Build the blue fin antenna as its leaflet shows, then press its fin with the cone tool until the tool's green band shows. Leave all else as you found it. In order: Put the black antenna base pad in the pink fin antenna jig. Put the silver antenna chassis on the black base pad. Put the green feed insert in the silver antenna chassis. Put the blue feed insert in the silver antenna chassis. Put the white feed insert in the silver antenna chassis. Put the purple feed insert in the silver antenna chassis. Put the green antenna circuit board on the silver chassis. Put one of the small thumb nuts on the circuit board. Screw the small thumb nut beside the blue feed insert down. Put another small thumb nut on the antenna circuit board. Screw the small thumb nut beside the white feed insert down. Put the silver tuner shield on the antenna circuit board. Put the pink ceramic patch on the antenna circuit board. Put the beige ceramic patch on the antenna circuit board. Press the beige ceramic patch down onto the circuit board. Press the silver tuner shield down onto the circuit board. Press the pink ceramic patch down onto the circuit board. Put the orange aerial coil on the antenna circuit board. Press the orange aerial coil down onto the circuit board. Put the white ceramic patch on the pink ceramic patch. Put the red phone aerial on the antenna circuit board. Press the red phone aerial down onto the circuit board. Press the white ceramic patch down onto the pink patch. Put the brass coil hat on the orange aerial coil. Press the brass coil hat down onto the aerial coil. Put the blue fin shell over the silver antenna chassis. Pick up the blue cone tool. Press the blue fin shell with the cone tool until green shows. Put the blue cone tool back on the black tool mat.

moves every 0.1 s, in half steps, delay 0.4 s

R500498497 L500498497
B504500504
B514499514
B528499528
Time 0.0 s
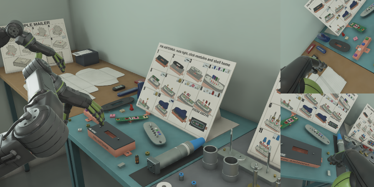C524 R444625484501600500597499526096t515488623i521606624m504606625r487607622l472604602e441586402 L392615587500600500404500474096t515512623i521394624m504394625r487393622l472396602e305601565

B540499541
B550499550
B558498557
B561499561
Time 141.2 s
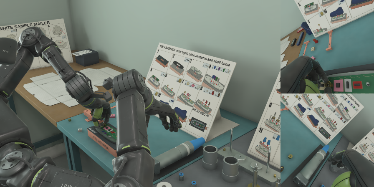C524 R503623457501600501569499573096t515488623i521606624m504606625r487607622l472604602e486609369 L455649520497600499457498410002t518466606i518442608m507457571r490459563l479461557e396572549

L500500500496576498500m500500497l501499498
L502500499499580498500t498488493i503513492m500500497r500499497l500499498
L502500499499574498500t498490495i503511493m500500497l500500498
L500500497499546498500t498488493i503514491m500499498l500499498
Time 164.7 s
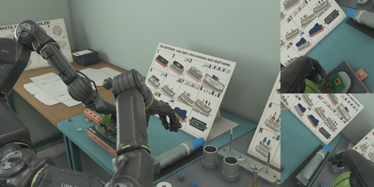C524 R503623457501600501569499573096t515488623i521606624m504606625r487607622l472604602e486609369 L468647505499600501429500429008t518470607i518436608m507457574r490460566l478461560e401563533

L493500498500394500500e570604498
L495500496498396501500
L495500496500402503500e530530463
L495500496501416502500e515500457
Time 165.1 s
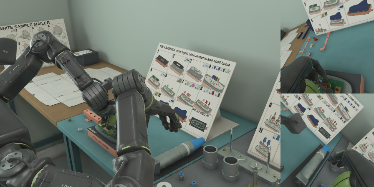C524 R503623457501600501569499573096t515488623i521606624m504606625r487607622l472604602e486609369 L468647504500600501499501400008t518470607i518436608m507457574r490460566l478461560e416578530

L496498498500450500500
hold
hold
hold
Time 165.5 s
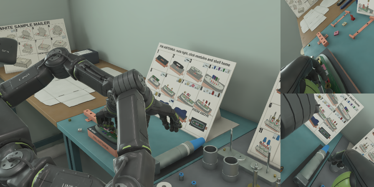C524 R503623457501600501569499573096t515488623i521606624m504606625r487607622l472604602e486609369 L467648504499600502564502424008t518470607i518436608m507457574r490460566l478461560e423586524

L497498500500500500500
hold
Lt499495500i500505500
hold
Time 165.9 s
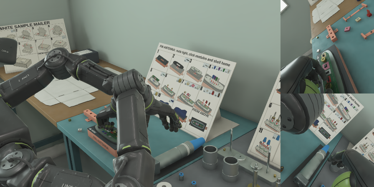C524 R503623457501600501569499573096t515488623i521606624m504606625r487607622l472604602e486609369 L467647504499600501570502429008t518470607i518436608m507457574r490460566l478461560e424586523

Li501506500
Lt500502500i501506500
Li500501499
Lt500499498i500503498r500500499l501500499
Lt501497498i501503497m500500498r500500497l501499498
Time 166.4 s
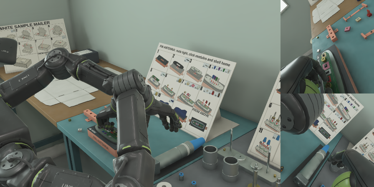C524 R503623457501600501569499573096t515488623i521606624m504606625r487607622l472604602e486609369 L467647504499600501570502429003t517467607i518440608m507457574r490460566l478461560e424587523

Lt501496498i501504498m500500497l501500497
L497500500500516500500m500500497r500500497
L497500502498546501500t500496499i500505498m500500497r500500497l500500498e494504519
L498500504498574501500t500496498i501506497m500500497l500500498
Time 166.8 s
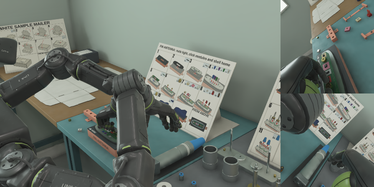C524 R503623457501600501569499573096t515488623i521606624m504606625r487607622l472604602e486609369 L467647504499600501570502429003t517468606i518443608m507457574r490460566l479461559e424587523

L498500504498592501500t499495498i501507497m500500497r500500497l500499498e482500543
L500500503497602500500e477506556
L500500503497604500500t500493497i502509496m500500497r500499497l501499498
L501500502500604500500e458482555
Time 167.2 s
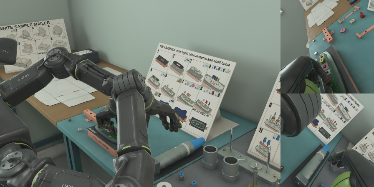C524 R503623457501600501569499573096t515488623i521606624m504606625r487607622l472604602e486609369 L467647504498600501552501415002t518467606i518442608m507457570r490460562l479461556e422586527

L501500502500604500500m500500497r500499498l500499498
L502500499498604501500
L502500499498604501500
L502500496498604501500m500499498r500499498l500499498
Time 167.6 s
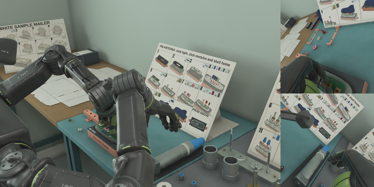C524 R503623457501600501569499573096t515488623i521606624m504606625r487607622l472604602e486609369 L467647505499600501481500402002t518467606i519442608m507457567r490459559l479460554e415585539

L502500496498604501500
L501498494498602501500
L499498496498598501500
L499498496497594500500
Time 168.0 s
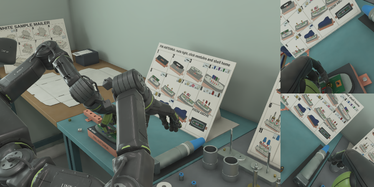C524 R503623457501600501569499573096t515488623i521606624m504606625r487607622l472604602e486609369 L468647505499600501418500443002t518467607i519442608m507457564r490459558l478459552e403588555

L499498496497592500500
L498498494497588500500
L498498494498590501500
L498498494498594501500
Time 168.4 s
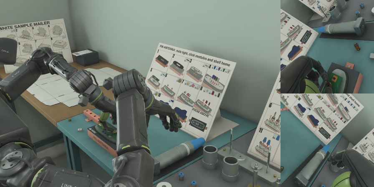C524 R503623457501600501569499573096t515488623i521606624m504606625r487607622l472604602e486609369 L469647505498600502401498514002t517467607i520443608m507456563r490458556l478458551e394599566

L496498495498598501500
L496498495498602501500
L496500495498604501500
L495500496498604501500
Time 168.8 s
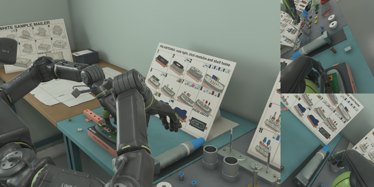C524 R503623457501600501569499573096t515488623i521606624m504606625r487607622l472604602e486609369 L469647504499600501431498573002t517467607i520443609m507456563r490458556l478458551e397610567

L495500496501604502500e570500429
L493500498501606502500e570474422
L493500498501600502500e555458426
L493500498500590503500e543448429
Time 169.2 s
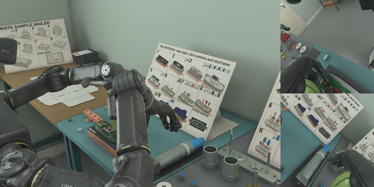C524 R503623457501600501569499573096t515488623i521606624m504606625r487607622l472604602e486609369 L469647503499600500499500600002t518467607i520443609m507456563r490458556l478458551e410617557

L494500499501562502500
L494500499501528502500
hold
hold
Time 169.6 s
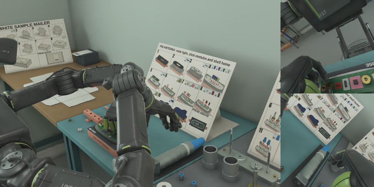C524 R503623457501600501569499573096t515488623i521606624m504606625r487607622l472604602e486609369 L468647503500600500567500574003t518467607i520443609m507456563r490458556l478458551e421609543

L497500500503498500500m500499500r499499500e504488495
L497500500503492500500t500497499i500503498r500499500e496482501
L497500500503468500500t500501500i500499500m500501500r500501500
L497502500503438500500t500503500i500497500m500501500r500501500
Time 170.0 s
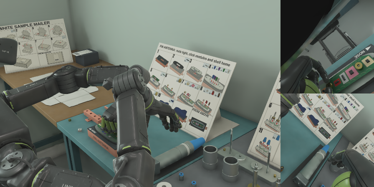C524 R503623457501600501569499573096t515488623i521606624m504606625r487607622l472604602e486609369 L468647503499600500581501559003t518467607i520443609m507456563r490458556l478458551e423608540

L498500501503414500500t500505501i500495500e453498564
L498500504501402502500t500504500
L498498504500396500500e429482572
L498496504502394499500t500499499i499497500m500500504r500500503l500501501
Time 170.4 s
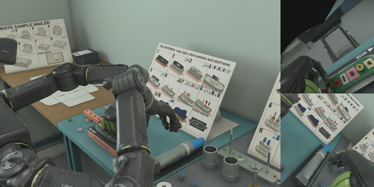C524 R503623457501600501569499573096t515488623i521606624m504606625r487607622l472604602e486609369 L468647503500600501570500572003t518468607i520443608m507456563r490458556l478458551e420606545

L498496504502392499500m500500506r500501504l501502505e426460551
L498498504500394500500t500498500i499499500m500501509r500501508l500502504
L496498505499402498500m499500506r500501506l501502506e437430516
L495498504500408497500m499500505
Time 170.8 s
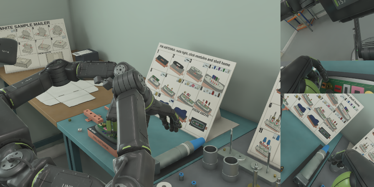C524 R503623457501600501569499573096t515488623i521606624m504606625r487607622l472604602e486609369 L469648503499600501506499600010t518472607i520438608m507456563r490458556l478458551e406603559

L496498505502414499500i499500500r500500502l501500504
L495498504500422500500l500500502e476398450
L495500504502426499500r500500501
L497498502502424499500
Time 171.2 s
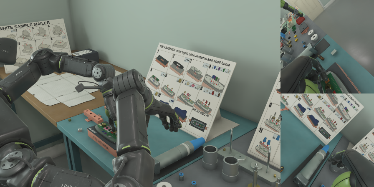C524 R503623457501600501569499573096t515488623i521606624m504606625r487607622l472604602e486609369 L469648504499600501437498577008t518470607i519437608m506457572r490460564l479461556e393589563

L497498502502424499500r500500501e504420413
L495498504502422499500m500500501e515462442
L495500504502412499500e532498472
L497498502500402497500e551520478
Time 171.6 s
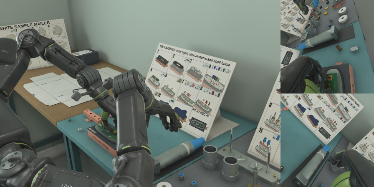C524 R503623457501600501569499573096t515488623i521606624m504606625r487607622l472604602e486609369 L469648504499600501405498530008t518470607i518437608m506457573r490460565l479461559e389567549

L498498501500396497500
L497498500502394499500
L495496496502394499500e563516437
L494498495502396499500e573554474
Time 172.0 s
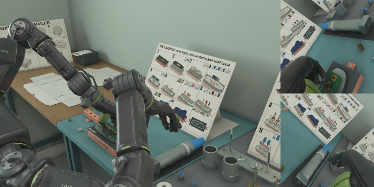C524 R503623457501600501569499573096t515488623i521606624m504606625r487607622l472604602e486609369 L468648505498600501405499469008t518470607i518437608m506457574r490460566l479461559e395564540

L494500499500396500500e579582497
L494500499498394501500e578600502
L495500496498394501500e569604499
L495502496501396502500
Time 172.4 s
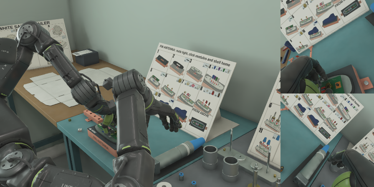C524 R503623456501600501569499573096t515488623i521606624m504606625r487607622l472604602e486609369 L468647504500600501454501411008t518470607i518437608m506457574r490460566l479461559e408568529

L493502498501404502500e530528463
L492500496500416500500e516502461
L495498496500448500500e507498475
hold
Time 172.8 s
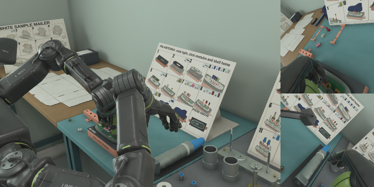C524 R503623457501600501569499573096t515488623i521606624m504606625r487607622l472604602e486609369 L468647504500600501529501404008t518470607i518437608m506457574r490460566l479461559e422586528

hold
hold
Lt500495500i501505500
hold
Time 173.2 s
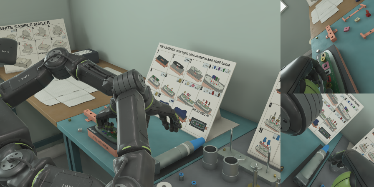C524 R503623457501600501569499573096t515488623i521606624m504606625r487607622l472604602e486609369 L467648503499600502571502430008t518470607i518437608m506457574r490460566l479461559e424586523

Li501506500
Lt499502500i500506500
Lt500501499i500502499
Lt500498497i500504497m500500498r500500499l500500499
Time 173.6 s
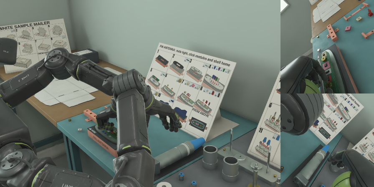C524 R503623457501600501569499573096t515488623i521606624m504606625r487607622l472604602e486609369 L467648503499600501571502429004t518467607i518440608m506457574r490460566l479461559e424586523

Lt501493496i501505496m500500497r500500497l501500497
Lt500497498i500502498
L498498501500504500500m500500497r500500497
L497498502498530501500t500498499i501503498m500500497r500500497l501499498e497502512
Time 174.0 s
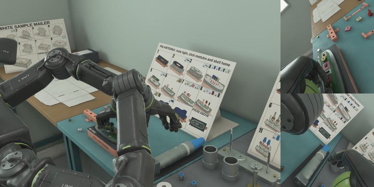C524 R503623457501600501569499573096t515488623i521606624m504606625r487607622l472604602e486609369 L467648504499600501571502429003t518468606i518442608m506457574r490460566l479461559e424586523

L498498504498562501500t500496499i501505498m500500497l501499498e493504527
L498498504497586500500m500500497r500500497l500500498e485500538
L498498504499598498500i501506498m500500497r500500497l500500498e479504550
L500498503500602500500t500495498m500500497l500500498
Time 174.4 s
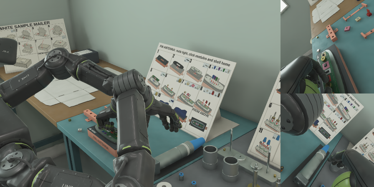C524 R503623457501600501569499573096t515488623i521606624m504606625r487607622l472604602e486609369 L467648504498600501564502423002t518466606i518442608m506457570r490460562l479461556e423587524

L501498502498602501500t500494498i501507497m500500497r500499498l500499498e463482551
L501498502498604501500t500493497i501508496m500499498
L501500502498604501500t501493497m500499498l500499499
L502500499498602501500t501492496i502509495r499499499l500499499
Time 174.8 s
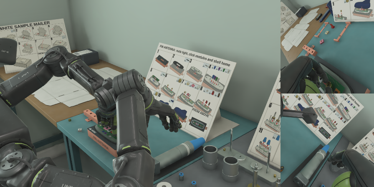C524 R503623457501600501569499573096t515488623i521606624m504606625r487607622l472604602e486609369 L467648504499600501500501400002t518466606i519442608m506457566r490460559l479460553e419587534

L502498499498604501500
L502498496498604501500
L502498496498602501500m500499499r500499499
L501498494497600500500
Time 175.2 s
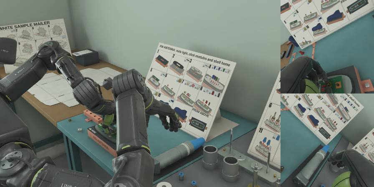C524 R503623457501600501569499573096t515488623i521606624m504606625r487607622l472604602e486609369 L468648505499600501430500428002t517466606i518442608m506456564r490459558l479459552e408586549

L500498493497596500500e459542542
L499498496497592500500
L498498494498588501500
L498498494498588501500
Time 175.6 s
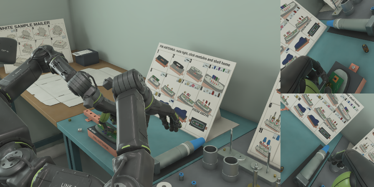C524 R503623457501600501569499573096t515488623i521606624m504606625r487607622l472604602e486609369 L468648505498600501400498496003t517466606i519442608m506455563r490458557l478459551e397595563

L498498494498590501500e524570500
L498498494498592501500
L498498494498596501500
L495498494498602501500
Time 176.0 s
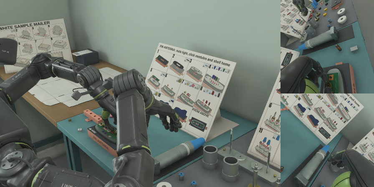C524 R503623457501600501569499573096t515488623i521606624m504606625r487607622l472604602e486609369 L469648504499600501419498559003t517466607i519442608m506455563r490458556l478459551e394605568

L495498494498604501500
L494498495500606503500e573494434
L494498495500606503500e572482425
L492500496500604503500e567474422
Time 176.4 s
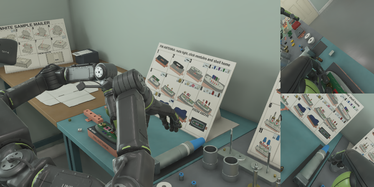C524 R503623457501600501569499573096t515488623i521606624m504606625r487607622l472604602e486609369 L469648504500600501477499597003t517467607i519443608m506455563r490458556l478459551e404616563

L492500499500596503500e550458426
L492500499501582502500e542456435
L494498499501548502500
hold
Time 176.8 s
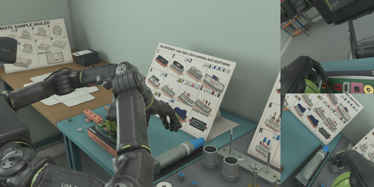C524 R503623457501600501569499573096t515488623i521606624m504606625r487607622l472604602e486609369 L469648503500600500551500586003t518467607i519443608m506455563r490458556l478459551e418614548

hold
hold
Lt501494498i501506497r500499499e502492496
L496500501503494500500t500498499i500502499r500500499
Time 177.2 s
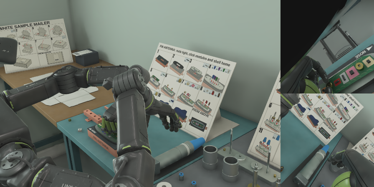C524 R503623457501600501569499573096t515488623i521606624m504606625r487607622l472604602e486608369 L468648503499600500580501561003t518467607i519443608m506455563r490458556l478459551e423609540

L496500501502468499500t500501500i500499500r500501500e485492523
L497500500500438500500t500504500i499496500r500501500
L498500501500414500500t501505501i500495500e453496564
L498498504502402499500t501504501
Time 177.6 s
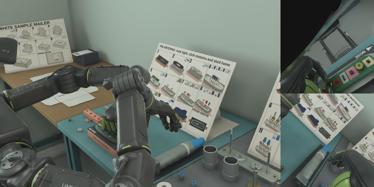C524 R503623457501600501569499573096t515488623i521606624m504606625r487607622l472604602e486608369 L468648503499600501579500562003t518467607i519443608m506455563r490457556l478459551e423608540

L498496504502396499500t500502500i500498500e427482573
L500496503499394498500t499499499i499498500m500501505r500500503l500502502
L500496503500394497500t499498499m500501506r500501504l500502505
L500498503500396497500m500500506r500501507l500501504e428448537
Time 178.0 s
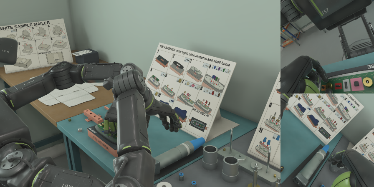C524 R503623457501600501569499573096t515488623i521606624m504606625r487607622l472604602e486609369 L469648503499600502533499594010t518471607i519439608m506455563r490458556l478459551e413606553

L498496504499402498500m500500506l501500503
L498496504499408498500m500501505r500500504l501500502
L497498502500414497500m500500502r500500502e464408477
L497498502500422497500m500500502r500500502l500500502
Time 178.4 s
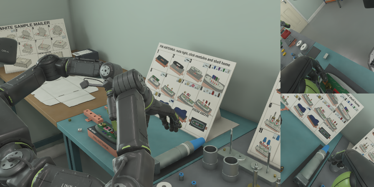C524 R503623457501600501569499573096t515488623i521606624m504606625r487607622l472604602e486609369 L469648503498600502458497591009t517470607i518437608m506456568r490459560l478461555e398599564

L494498502500424497500l500500502e485398439
L494498502502426499500
L495498504500426500500m500500501r500500501l500500502e504418418
L497500502500422500500e515450429
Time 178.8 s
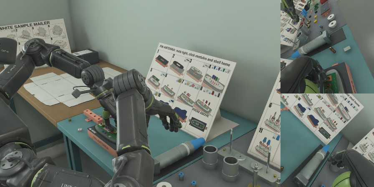C524 R503623457501600501569499573096t515488623i521606624m504606625r487607622l472604602e486609369 L469648504499600501412498548009t517470606i518436608m506456572r490460565l479461557e390581560

L497498502502412499500e534490458
L497498502502402499500m500500501e554518476
L497498502500396497500
L496498501502394499500
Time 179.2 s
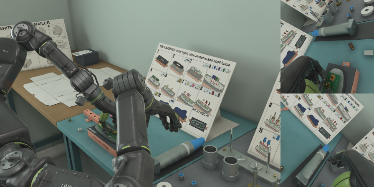C524 R503623457501600501569499573096t515488623i521606624m504606625r487607622l472604602e486609369 L468648505498600501400498494009t517470606i518436608m506456573r490460566l479461559e391564544

L495498496502394499500e561508428
L494498495502394499500e571548461
L495500496500396500500e576580489
L496500498498396501500e577600501
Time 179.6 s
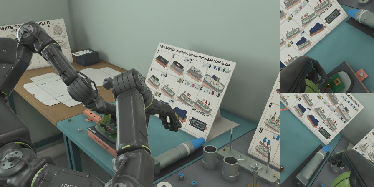C524 R503623457501600501569499573096t515488623i521606624m504606625r487607622l472604602e486609369 L468648505499600501431500428009t517470606i518436608m506456574r490460566l478461560e402565534

L494500499498394501500e567596493
L493502498501396502500
L494500495501404502500e531528460
L495498496500416500500e518502460
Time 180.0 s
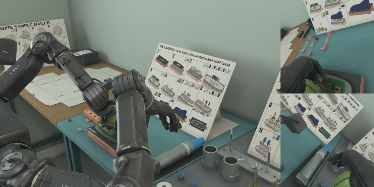C524 R503623457501600501569499573096t515488623i521606624m504606625r487607622l472604602e486609369 L468647504500600501501501400009t517470606i518436608m506456574r490460566l478461560e416579530

L496498498500448500500
hold
hold
L498498501
